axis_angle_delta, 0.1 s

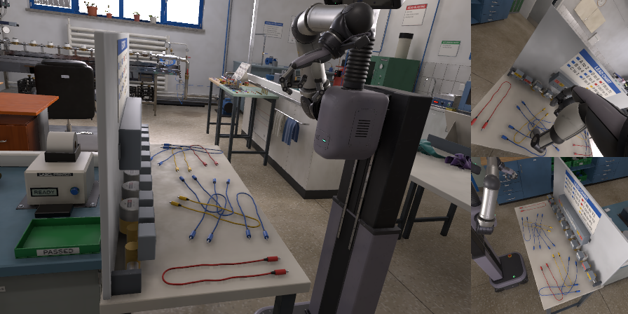R 328 208 1256, 2 6 -100, 94 -33 0, 32, tips 13 6 100, 13 64 92, 5 37 63, -9 34 55. Base. Camera 676 892 1352, -28 -90 -32, -96 26 10

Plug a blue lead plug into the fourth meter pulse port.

position: 1.8 -4.1 -1.6; rotation: 0.15 -0.10 -0.98 11.2; gripper: 2.4; thumb: 0.0 0.9 -0.9; index: 0.1 -0.5 0.0; middle: 0.0 0.0 0.0; ring: 0.0 0.0 0.0
base: 0.0 0.0 0.0
